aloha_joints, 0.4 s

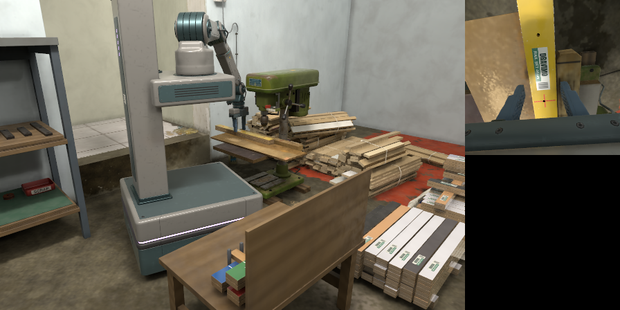R joints -58 86 -17 67 28 31 -75, 447 423 340, 2 -5 -100, 95 30 1, 53. Torso joints 310. Base. Camera -356 -1255 831, 39 86 -33, 91 -42 -1
[-1.020, 1.509, -0.288, 1.173, 0.480, 0.545, -1.301, 0.48, 0.310, 0.000, 0.000, 0.000]

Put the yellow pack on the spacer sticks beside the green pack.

[-1.030, 1.504, -0.271, 1.219, 0.484, 0.499, -1.303, 0.48, 0.310, 0.000, 0.000, 0.000]
